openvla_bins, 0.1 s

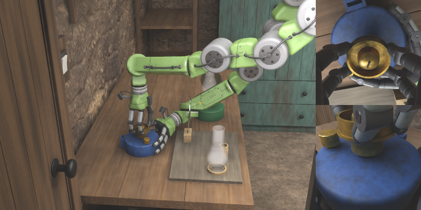R -56 142 1562, -75 48 -46, -63 -32 71, 126, tips 19 -76 145, 18 74 146, -18 73 147, -18 -74 146. L -64 86 1527, 3 90 43, 38 -41 83, 44, tips 19 30 146, 18 -30 146, -18 -29 146, -18 30 146. Base. Camera 825, -3 -90 -43

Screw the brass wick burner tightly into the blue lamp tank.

128 128 128 128 128 128 241 128 128 128 128 128 128 128 128 128 128 128 128 128 128 128 130 167 146 59 128 128 128 128 128 128 128 128 128 128 128 128 128 128 128
